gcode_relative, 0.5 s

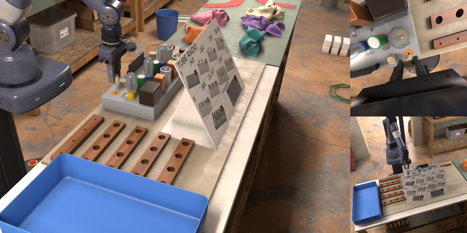R 386 127 132, -1 0 -100, 12 -99 0, 30. Base. Camera 1073 -789 750, -36 74 -57, 89 46 4

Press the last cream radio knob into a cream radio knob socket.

G91 G1 X0.6 Y-0.2 Z-18.3 A0.0 B0.0 C0.0 S0.1
